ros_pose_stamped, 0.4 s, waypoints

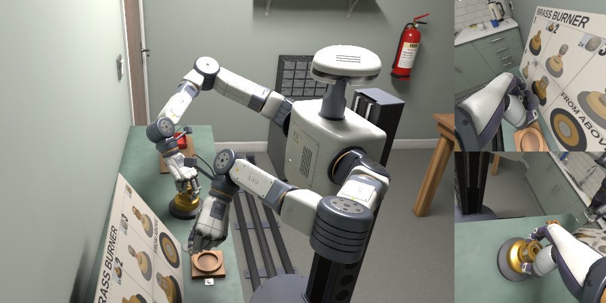R 476 -101 67, -1 0 -100, -49 87 0, 43, tips 14 17 124, 25 74 125, 6 76 125, -10 42 56, -22 42 51. L 541 218 138, 42 -12 -90, -27 -96 0, 3, tips 18 -33 106, 18 -58 108, 6 -45 63, -10 -43 56, -22 -42 51. Base. Camera 687 856 772, -29 -82 -49, -95 31 5
right_pose: {position: {x: 0.4765, y: -0.1008, z: 0.0666}, orientation: {x: 0.253, y: -0.967, z: 0.000, w: 0.004}}
right_gripper: {position: 0.0429}
right_thumb: {thumb_x: 0.0143, thumb_y: 0.0169, thumb_z: 0.1242}
right_index: {index_x: 0.0249, index_y: 0.0740, index_z: 0.1251}
right_middle: {middle_x: 0.0062, middle_y: 0.0758, middle_z: 0.1254}
right_ring: {ring_x: -0.0099, ring_y: 0.0423, ring_z: 0.0560}
right_little: {little_x: -0.0218, little_y: 0.0416, little_z: 0.0508}
left_pose: {position: {x: 0.5409, y: 0.2179, z: 0.1379}, orientation: {x: 0.965, y: -0.133, z: 0.223, w: 0.032}}
left_gripper: {position: 0.0032}
left_thumb: {thumb_x: 0.0180, thumb_y: -0.0334, thumb_z: 0.1064}
left_index: {index_x: 0.0183, index_y: -0.0580, index_z: 0.1079}
left_middle: {middle_x: 0.0064, middle_y: -0.0453, middle_z: 0.0634}
left_ring: {ring_x: -0.0101, ring_y: -0.0426, ring_z: 0.0563}
left_little: {little_x: -0.0219, little_y: -0.0418, little_z: 0.0511}
base: {forward: 0.0000, left: 0.0000, turn_left: 0.000}

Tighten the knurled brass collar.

right_pose: {position: {x: 0.4772, y: -0.1001, z: 0.0664}, orientation: {x: 0.332, y: -0.943, z: 0.000, w: 0.003}}
right_gripper: {position: 0.0494}
right_thumb: {thumb_x: 0.0141, thumb_y: 0.0126, thumb_z: 0.1244}
right_index: {index_x: 0.0251, index_y: 0.0782, index_z: 0.1254}
right_middle: {middle_x: 0.0061, middle_y: 0.0801, middle_z: 0.1256}
right_ring: {ring_x: -0.0099, ring_y: 0.0416, ring_z: 0.0561}
right_little: {little_x: -0.0214, little_y: 0.0416, little_z: 0.0508}
left_pose: {position: {x: 0.5407, y: 0.2180, z: 0.1382}, orientation: {x: 0.965, y: -0.133, z: 0.223, w: 0.032}}
left_gripper: {position: 0.0000}
left_thumb: {thumb_x: 0.0180, thumb_y: -0.0366, thumb_z: 0.1052}
left_index: {index_x: 0.0189, index_y: -0.0530, index_z: 0.1049}
left_middle: {middle_x: 0.0064, middle_y: -0.0454, middle_z: 0.0631}
left_ring: {ring_x: -0.0097, ring_y: -0.0422, ring_z: 0.0560}
left_little: {little_x: -0.0212, little_y: -0.0410, little_z: 0.0517}
base: {forward: 0.0000, left: -0.0001, turn_left: 0.000}
